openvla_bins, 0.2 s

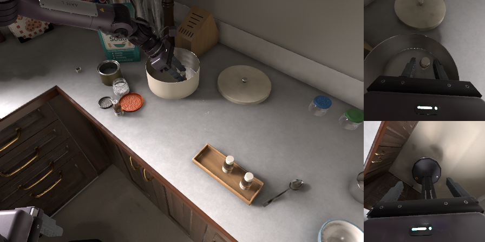R -186 210 312, 1 60 80, 6 79 -60, 110. L -2 -170 857, 64 52 57, -10 79 -60, 44. Camera 645, -1 -60 -80

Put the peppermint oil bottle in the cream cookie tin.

128 128 128 128 128 128 255 128 128 128 128 128 128 103
